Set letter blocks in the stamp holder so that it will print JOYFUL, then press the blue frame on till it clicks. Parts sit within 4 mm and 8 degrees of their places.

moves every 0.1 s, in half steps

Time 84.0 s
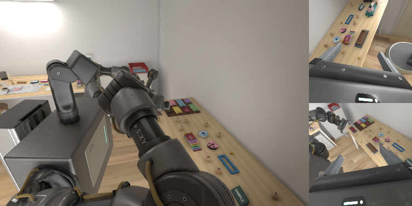C527 R498578393517554582598501479110e512559284 L498634495559561446419539455110e392581521

hold
B500500502
B501500507
B503500515
B504500523
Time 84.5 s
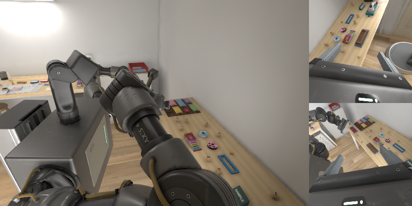C527 R498578394516554583598501481110e514559286 L496634497560561447420539454110e390581520

L499500502 B506500531
B507500538
R499500502 B508500545
B509500552
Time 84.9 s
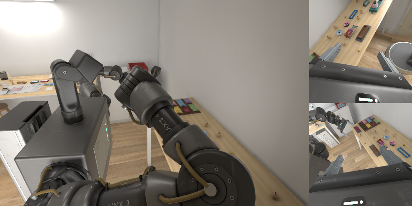C527 R498578404505554584600501493110e529559301 L484634506566561455426539445110e373581515

B510501558
L499500502 B512501563
B513501568
B514501574
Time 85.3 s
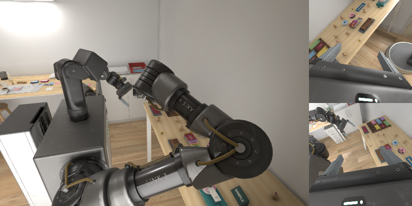C527 R497578417492554584600501509110e542559317 L466634515572560466436539434110e358581508

B514501578
L498500499 B514501581
B515501584
L498500499 B515501586
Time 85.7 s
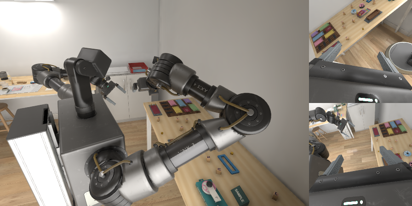C527 R491578435473554580595501531110e558559348 L439634523578561483453539421110e335581492

B516501589
R499500502 B516502588
B517502589
B516502590
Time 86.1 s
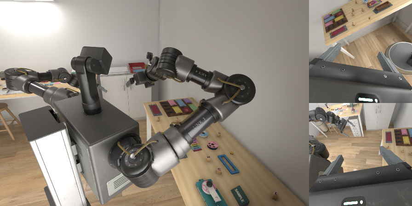C527 R478578455452554569582501557110e567559395 L403634524579561506477539411110e310581461

B516502586
B515502584
B515501583
B514501580
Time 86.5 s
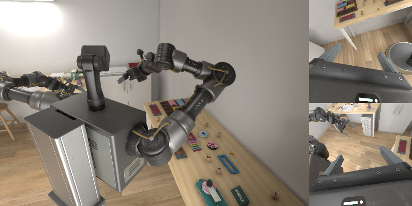C527 R465578467438554557568501573110e565559422 L377634519576561523497539408110e301581441

B514501577
B513501573
B512501567
B511501562
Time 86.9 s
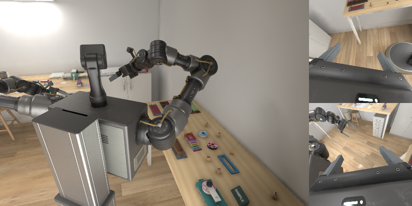C527 R450578475428554543551501586110e558559453 L353634508570560538516539409110e295581416

B510501557
R503500499 B509501550
L502500501 B508501543
B507501535
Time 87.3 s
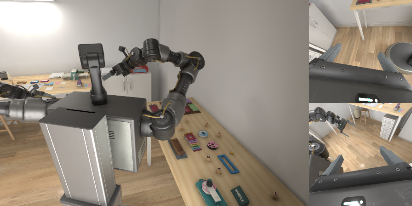C527 R439578479422554532538501592110e549559473 L338634497564560548529539413110e294581398

B505501528
B503501521
B502501514
R504498497 L502498501
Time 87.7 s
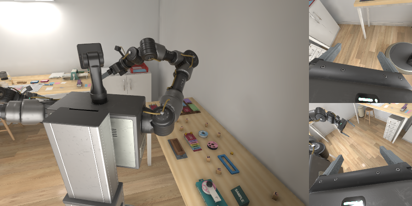C527 R434578480420554527532501595110e544559481 L332634492560560552535539415110e295581390

hold
hold
R500500500
hold
